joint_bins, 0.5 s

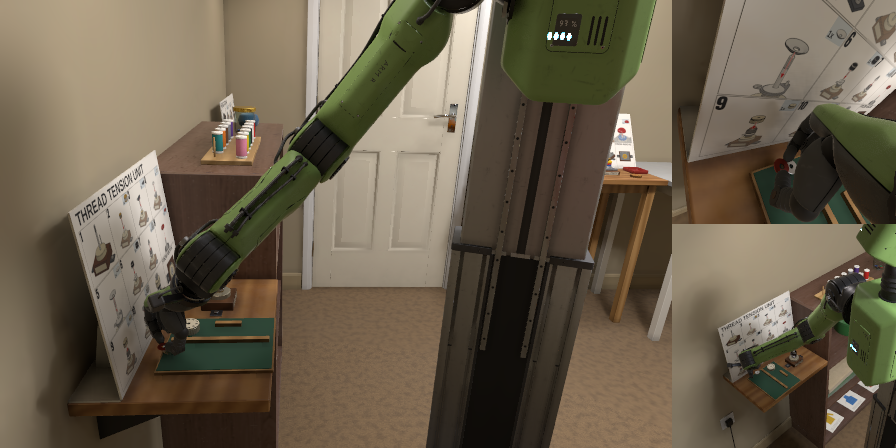R joints -3 36 68 -81 113, 292 -561 38, -2 -5 -100, -44 -90 5, 5, tips 17 32 107, 18 61 108, 7 44 66, -10 42 59. Torso joints 883. Base. Camera 884 -112 516, -91 -25 -34, -28 96 4

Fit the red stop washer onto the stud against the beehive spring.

96 137 194 120 104 6 128 128 128 128 128 128 128 128 128 128 127 129 128 128 128 128
